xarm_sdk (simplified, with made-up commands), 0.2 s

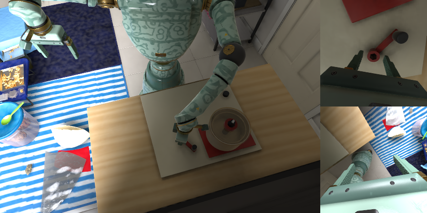R 405 -354 374, 0 0 -100, 0 -100 0, 110. L 586 132 40, -1 -2 -100, 98 -19 -1, 59. Base. Camera 888 82 940, -45 -6 -89, -8 100 -3
right.set_servo_cartesian([405.3, -353.8, 374.1, -180.0, 0.1, 0.0])
right.set_gripper_position(850)
left.set_servo_cartesian([586.3, 132.3, 39.7, -179.6, 1.1, 79.2])
left.set_gripper_position(454)
base.move(0.0, 0.0, 0.0)

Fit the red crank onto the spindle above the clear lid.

right.set_servo_cartesian([405.0, -353.7, 374.4, -180.0, 0.0, 0.0])
left.set_servo_cartesian([586.7, 132.2, 34.2, -179.8, 1.1, 79.1])
base.move(-0.1, 0.0, 0.0)
